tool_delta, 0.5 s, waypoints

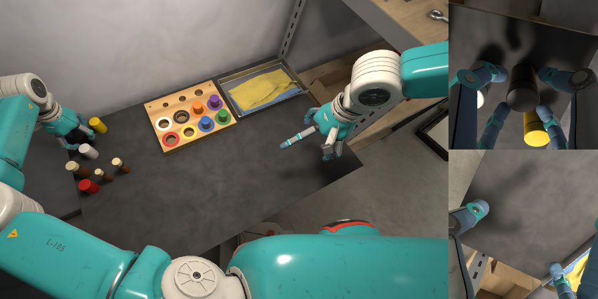R 253 471 242, 0 100 1, -28 -1 96, 92, tips 0 -53 123, 96 0 108, 0 52 123, -96 0 109. L -423 596 302, 1 100 1, -99 1 12, 46, tips 0 30 123, 30 0 124, 0 -30 123, -30 0 123. Base. Camera 642, 3 91 40, 100 -4 0

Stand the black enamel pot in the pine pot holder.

R501500500500500500501t500500500i500500500m500500500r500500500 L499499502500500500490t500495500i494500500m500505500r505500500 B500500500
